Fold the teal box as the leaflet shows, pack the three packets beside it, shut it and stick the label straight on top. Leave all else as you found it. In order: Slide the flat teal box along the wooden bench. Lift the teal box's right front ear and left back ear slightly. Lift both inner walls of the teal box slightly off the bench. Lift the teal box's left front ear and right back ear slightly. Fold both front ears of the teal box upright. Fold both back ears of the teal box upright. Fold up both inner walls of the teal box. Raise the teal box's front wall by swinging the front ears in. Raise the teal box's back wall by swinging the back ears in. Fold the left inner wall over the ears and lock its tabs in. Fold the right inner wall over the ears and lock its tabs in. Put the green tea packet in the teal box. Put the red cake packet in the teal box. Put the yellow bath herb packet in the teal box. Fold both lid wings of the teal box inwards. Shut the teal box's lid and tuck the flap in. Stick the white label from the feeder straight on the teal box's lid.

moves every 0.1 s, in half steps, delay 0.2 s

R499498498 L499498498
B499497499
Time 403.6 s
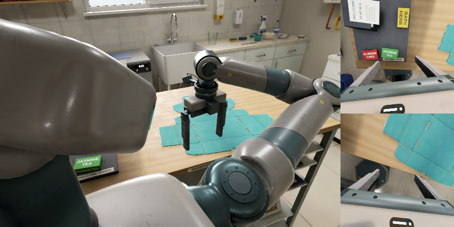C530 R525605384500600500588500547128e605564375 L431592384500600500588500547128e363535334

B495489495
R501498497 B490478489
L507498496 B484467483
B480457478
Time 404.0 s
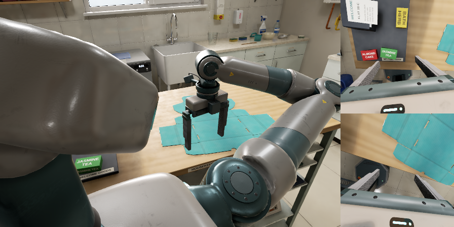C530 R530605384501600500589500546128e611564373 L436592385501600500589500546128e368535336

B476449474
B473443472
B470439470
B469437469
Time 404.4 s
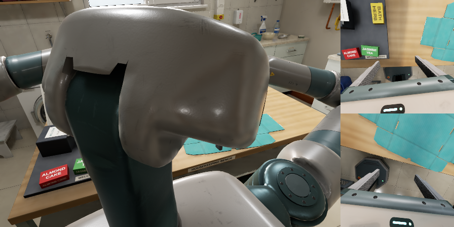C530 R561605380500600500592500539128e640564364 L467592388500600500592500539128e396535344

B470438468
B472441469
B474445472
B477451475
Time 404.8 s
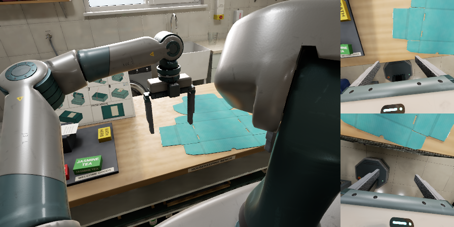C530 R600605373500600500595500531128e676564350 L507592389500600500595500531128e431535352

B481460479
B486470484
B491481490
B496491496
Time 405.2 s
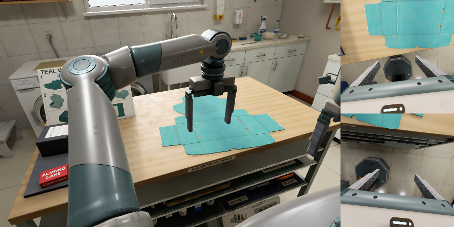C530 R626605366500600500597501525128e700564339 L534592388499600500597501525128e456535355

hold
hold
hold
hold
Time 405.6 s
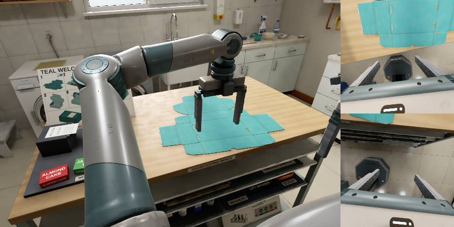C530 R628605365500600500597500525128e703564338 L536592388500600500597500525128e458535355

hold
hold
hold
hold
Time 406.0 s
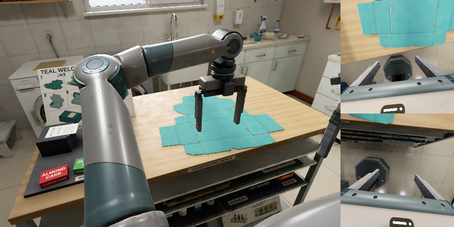C530 R629605365500600500597500525128e704564337 L537592388500600500597500524128e459535355

R479504544500502500500 L473512542507502501500
R462510592500506500474 L448526587513504502479
R443516635500508500500 L422538626517506502500
R434518652500510500460e429486606 L410544642518508504466
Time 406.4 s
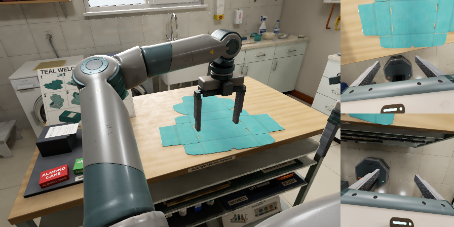C530 R627605370500600500597500524123e701563341 L535593392499600502597500524120e458537356

R433518655502510499475e423488605 L408544646521508504500
R435516654504510500468e417490602 L409542645521508504479
R437516654504510500500e414492596 L409540645524508505500
R438522652504510500475e411494591 L409542645523508503478
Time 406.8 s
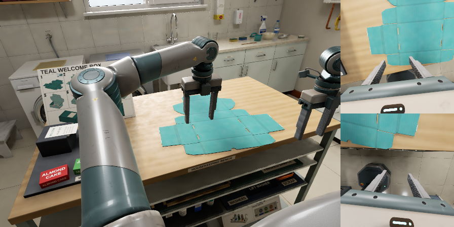C530 R617608394500600498598500519051e690561357 L521600415498599512598499520065e454543357

R445550632 L409542648523508503500
R456572601502504499474 L411546644521508504479
R472568561 L422568622
R487542530 L440586593509502504479
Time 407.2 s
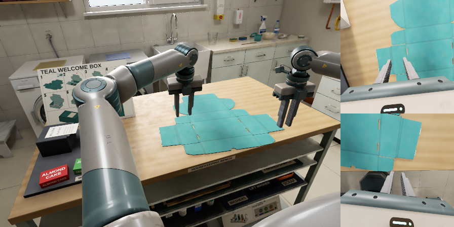C530 R608615415500600499599500515000e678562370 L507607438498598522599499515022e454550358

L463574557
L479548528
R498498497503500501500
hold
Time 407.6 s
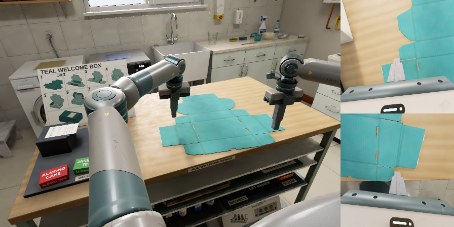C530 R606620420500600499599500514000e676564372 L500619450496597525599500514000e457558361

R499498498 L499498498502500499500
hold
hold
L499498498
R498496497
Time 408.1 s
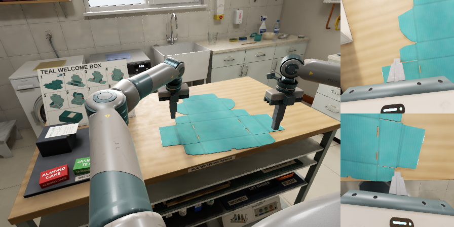C530 R606620420500600500599500514000e676564372 L499620451496597526599500514000e456558361

R497494495
hold
hold
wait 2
R500520500 L500520496
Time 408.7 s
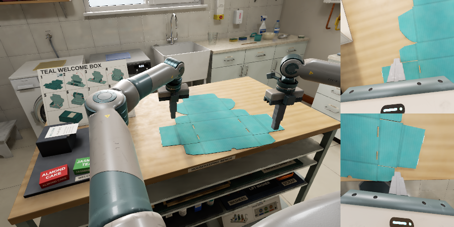C530 R606620419500600500599500514000e676564372 L499620451496597526599500514000e456558361

R501542502 L500540496
R501550502 L500550496
R501544502 L500544496
R499534498 L498532497
R501526497 L498526497
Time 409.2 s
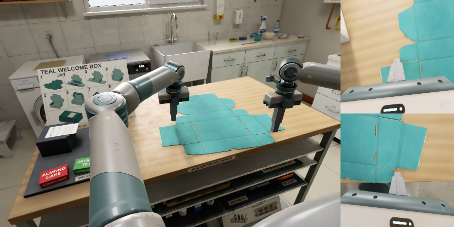C530 R606626420500600500599500514000e676567372 L500625451497597526599500514000e456562361

R500518496
L498510497
R499508498
hold
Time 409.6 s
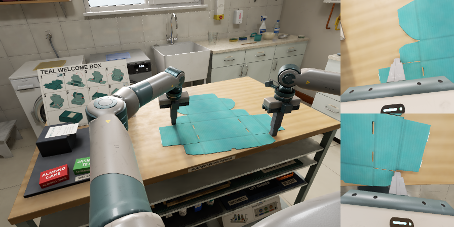C530 R606629420500600500599500514000e677568372 L500629451497596526599500514000e456563361

hold
R488504500500498500500 L493506488498498501500
R477500499500496500500 L484502479498496501500
R461500496500494500500 L467502466498494501500
R443500493500490500500 L446502452497492499500
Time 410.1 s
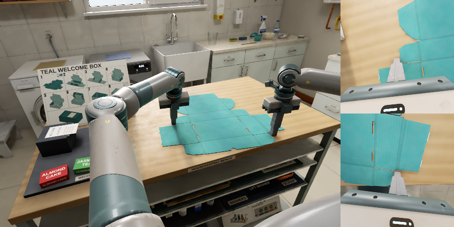C530 R606629420500600500599500515000e676568372 L500628450496596527599500515000e455563361

R427500488500488500500 L426502441497488499500
R417500487501486502500e449494536 L409502432497486499500e411490456
R412500485501484502500 L404502428498486501500
R411500484499484503500 L403502426498486501500
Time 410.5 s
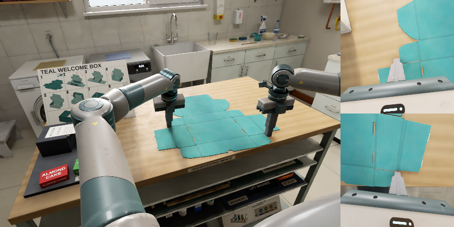C530 R598629419501600500598499520000e670568377 L491628443495596526598500520000e444562356

R409500485499484503500 L402502424500484500500
R409500485499484503500 L405502425499484498500
R417500487501486502500 L414502433499486498500
R429500487500488500500 L427502443497488499500
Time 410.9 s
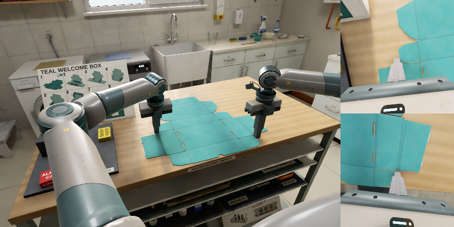C530 R585629417500600500596500528000e662567382 L476628432493596526596499528000e428561346

R442500491500490500500 L442502454498490501500
R457500489 L451500466
R488498484 L455498489
R519492476501500502500 L455492509498502501500
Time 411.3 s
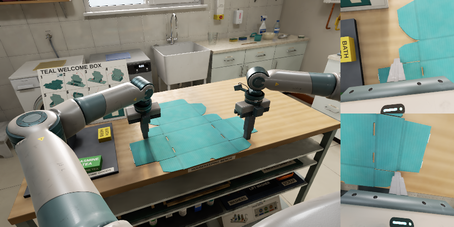C530 R575629416501600500594499534000e654567386 L465628424492596525594499534000e420561339

R533468477501502502500 L462468519
R524444482 L480446518497502499500
R485448481e484468504 L521448518488502495500
R444470474500500500540 L558472522475500491540
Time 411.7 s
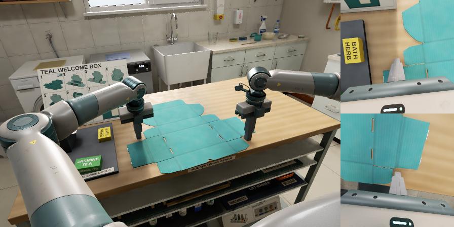C530 R578625413500600501594500533000e658565384 L460624426492597524594500533000e419560338

R413494468499500498540 L587500529463500487540
R404506469499500498540 L596510533458500487540
R426508475498500501540 L574510522469500490540
R458504482498500501540 L544504510483500494540
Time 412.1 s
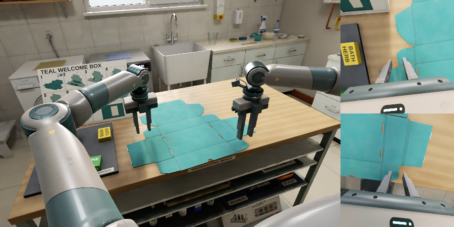C530 R568623409501600500594499533049e650562388 L470623430497600508594500533050e433559349

R485500490501500502515 L518500499494500497515
R494498494
hold
hold
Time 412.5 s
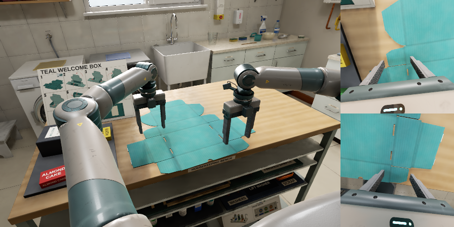C530 R563623407500600500594500533093e646562390 L476624432500600500594500533093e440560354

hold
hold
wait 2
L498496497
L500496496
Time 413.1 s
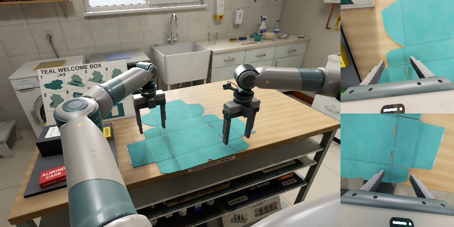C530 R563624407500600500594500533093e646563390 L476624432500600500594500533093e440560354

hold
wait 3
R501512497 L500514496
R501528497 L500530496
R502544499 L500546496500498500500
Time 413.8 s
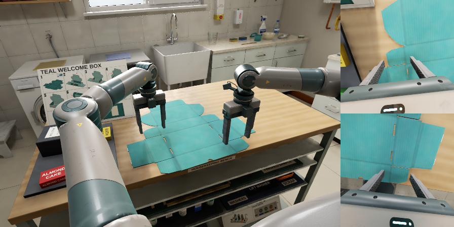C530 R563624407500600500594500533093e646563390 L476624432500600500594500533093e440560354

R502548499500498500496 L500550496500498500496
R499536498 L501536497
R500524496499500498496 L501524497501500502496
R498522497 L502524499
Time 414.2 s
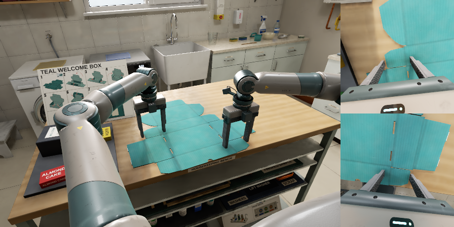C530 R562629407499600501594501534091e646566390 L476629431501600501594498534090e439563354

R497522495 L501524497497500504496
hold
R497522495501500493500 L501522497495500507500
R495516496504500482500 L501518497492500518500
R495510496509500467500 L502510499486500533500
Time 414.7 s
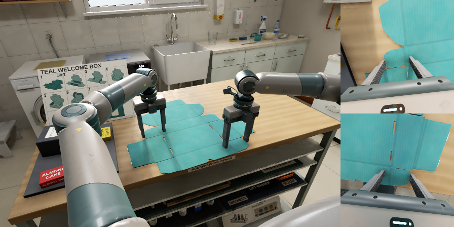C530 R562629407498600500594501534090e646566390 L477629431502600502594497534086e439564354

R493502495515500453500 L503504498481500547500
R492498493519500444500e369438528 L504502500478500556500
R489498492520500441500e355416519 L507500501478500558496
R486498492520500441496e345402509 L510500501477500561500
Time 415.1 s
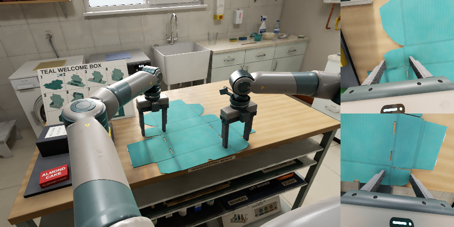C530 R562627407512599505593487533090e635561393 L477627431488599496593513534086e451560359

R483500491520500441500e338400497 L513502502477500561500
R482502489517500445496e336408486 L514502504479500557496
R486508492513500458500e369432484 L511510503485500543500
R492514493507500475496e416456485 L507516501491500525496
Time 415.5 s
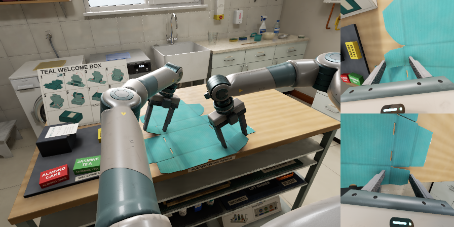C530 R561623407542590516584456530086e612544393 L478623432459590485584544531083e475559366

R495512496e459470489 L502514499
R498506497499500498504e483478491 L499506498497500504507
R498498497e491480491 L499498498
R499492498 L498494497501500497500
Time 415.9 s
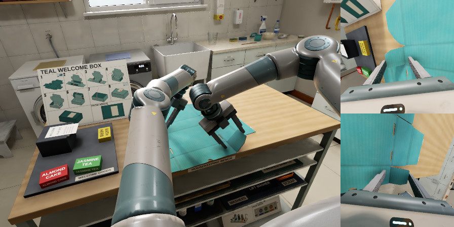C530 R560622406554582520577442527083e602536390 L479622432447582481577557528080e484561367

R511492512495500512500 L488496484505502488500e440466490
R523498528490500524500 L474500466510500476500e382448474
R536500544490500535500 L463502450514500467500e342440460
R548504553485500543506 L452504435515500457506e319434439
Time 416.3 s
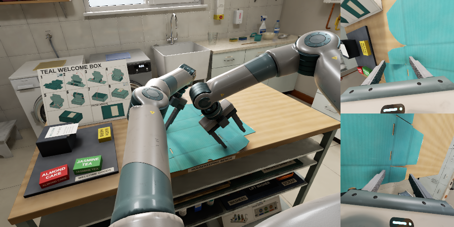C530 R560621407552583518578445529087e606534389 L478621432449584482579554528087e476557365

R557506564482500554500 L443506422519500448500e300432413
R568510576479500560505 L434508411520498438505e284450389
R575512584477500566500 L430508404522498433500
R567510579480500559506 L438506413520498438506
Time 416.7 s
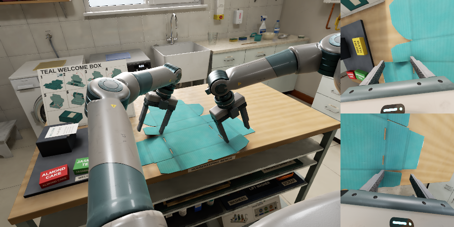C530 R568622416531595510589468532098e631539389 L471622423468594490589533531098e446546354

R546506554489500541500 L457504439514500455500
R525504527
R508502509499500507500
hold
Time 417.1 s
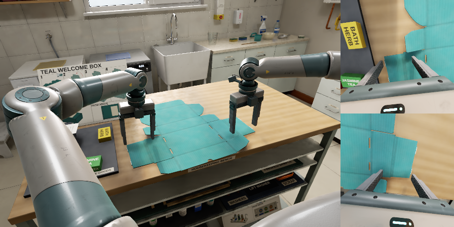C530 R577623427502600500594498534104e650548385 L461624411498600500594502534104e420547337

hold
hold
R501512497 L500514496500498500500
R500528500 L502528495
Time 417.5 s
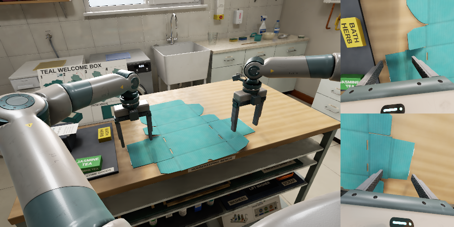C530 R578624428500600500594500534104e651548385 L461624410500600500594500534104e420547336

R501544502500498500500 L502544495
R500550500500498500496 L503548496500498500496
R499538498 L503538498
R501524497500500500496 L503526498500500500496
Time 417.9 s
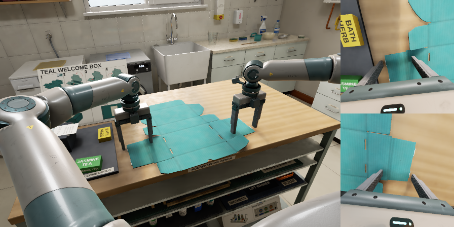C530 R577629429500600500594500535101e651551385 L461629410500600500594500534100e419550336

R499522498
R499522498500500496496 L502524499497500504496
hold
R499520498501500493500 L502522499497500506500
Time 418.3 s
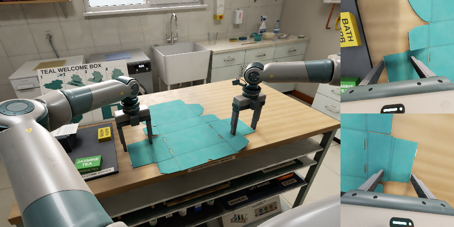C530 R577629429498600500594502535099e651552386 L462629410502600502594498535096e419551336

R498516497505500481500 L503516498492500518500
R498508497511500466500e433468519 L504510500486500533500
R497500495517500452500 L504502500481500547500
R494496494519500444500 L507498501478500556500
R492496493520500441500 L510496501478500558500
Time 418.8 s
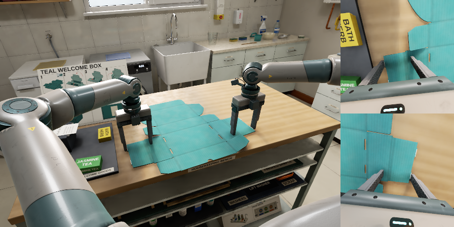C530 R577628429506600503594494535098e645548387 L462628410494600499594506535096e424548340

R489496492520500441496 L513496502476500559500
R486496492520502441500 L516498505476500559496
R484498493519502444496 L518498504477500557500e640502570
R489506492515500457500 L514506504482500542496
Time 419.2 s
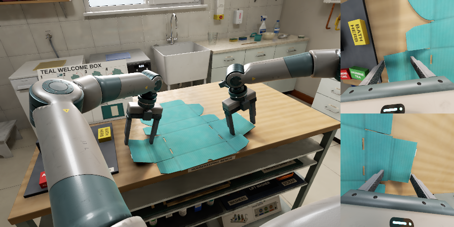C530 R576624428534593514587464532096e628541390 L463624411466593488588536532094e442544351

R493512495508500473496
R498510497 L504512500495500512496
R501504497500500496507 L502506499497500504509
R502496499 L501498497
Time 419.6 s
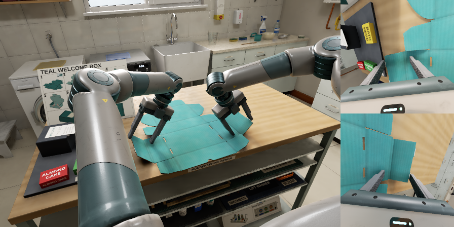C530 R574621427553583520578444528091e615538391 L465621411447583481578556529089e455543357

R497492502498500501500 L506492494501500497500
R470496524493500516500 L534496472506500485500
R441500554488500532500 L563502444512500468500
R419506577484502546500 L585508418516502454500
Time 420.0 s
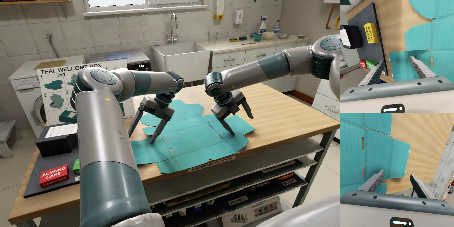C530 R575620428554582520577443529097e616538391 L464620411447582480577557529097e454541356

R413506586482500549500 L589508404519500448497
R407508589483500551500 L591508401520500445500e397494439
R407510591484500553496 L594510402520498445500
R406512594483500555500 L595510403518500446500
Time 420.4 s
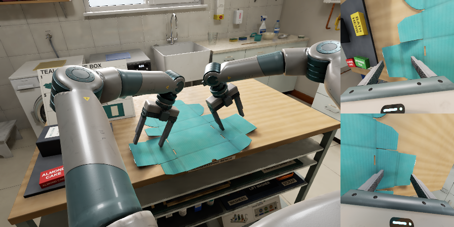C530 R563621439534593511588464533098e614544393 L476622400466593488588536532096e439538347

R413512590484500553500 L592510407516500447500
R436510566489500538500 L568506430512500461500
L540502457
L517500481503498489497
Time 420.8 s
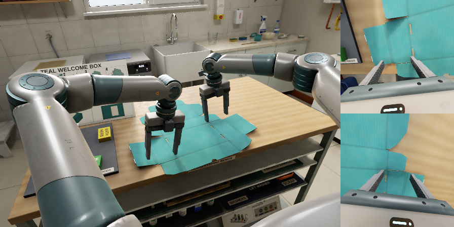C530 R548623453507600501594493535094e606554395 L491624386493600498594507534096e425540338

hold
R500500500501500502500 L503500496499500498500
hold
hold
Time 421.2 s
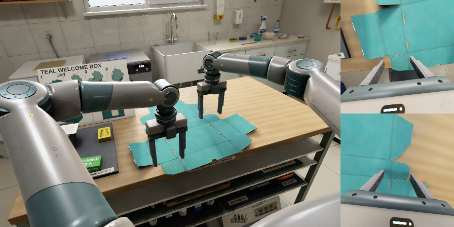C530 R545624457501600500594499534094e605555395 L494624382500600501594500535093e423541337

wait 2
R503498496
hold
L502500499
L503500501
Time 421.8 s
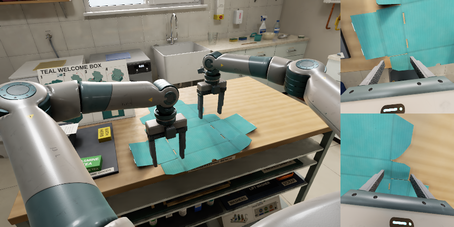C530 R545624457500600500594500535094e605555395 L494624382500600500594500534093e423541337

hold
hold
hold
hold
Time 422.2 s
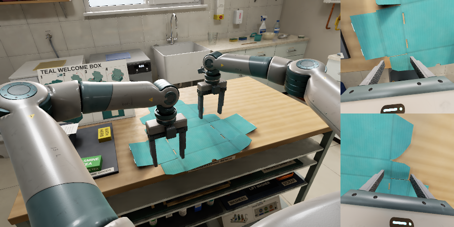C530 R545624457500600500594500534094e605555395 L494624382500600500594500534093e423541337

R506514499500496500500 L514514492500496500500
R512528500500494500500 L524528489500494500500
R512544500e503522505 L525544488500494500500e515518519
R509548500500496500496 L517548493500496500496
R503536496 L510536497
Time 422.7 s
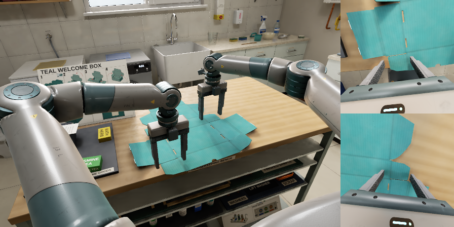C530 R547628457501600500593500537094e606557396 L497628381500600500593500537091e425543339

R498526497 L505528497500498500496
R498524497499500498496 L505526497
R498524497 L503526498496500505496
hold
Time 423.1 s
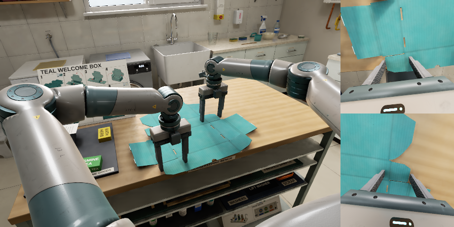C530 R546629457498600500593501537089e607558396 L498629381502600502593497538084e425544339

R498522497501500493500 L503524498494500506500
R498518497505500481496 L503520498489500518500
R498510497511500466500 L505512497484500532500
R495504496517500454500 L506506499479500548500
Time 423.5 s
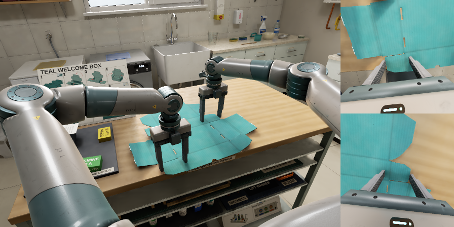C530 R546629457499600501593500537089e606558396 L498629381501600502593498538083e425544340

R494500494520500445500 L509502500476500555500
R492500493521500443500 L512500500475500558500
R489500492522500442500 L514500501476500559496e659482571
R486500492522500442496 L517502502476500559500e663492567
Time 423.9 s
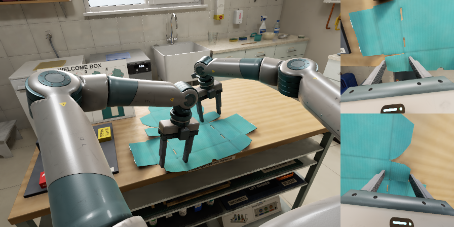C530 R546626457523597510590475536087e593553394 L498626382477597491590524537083e442538349

R486502492520500445500 L518502504477500557500
R489510492514500460496 L515510503483500539496
L512516500490500524500
R501512497503500489496 L506514499496500509496
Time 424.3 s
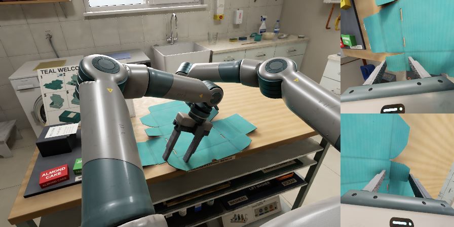C530 R543623456549585520579447531079e576553390 L500622382450584480578554532079e465535357

R501504497500500496508 L505508497497500504509
R504492500500500496500 L503500498498500501500
R501490497 L506494499
R498492497 L506494499
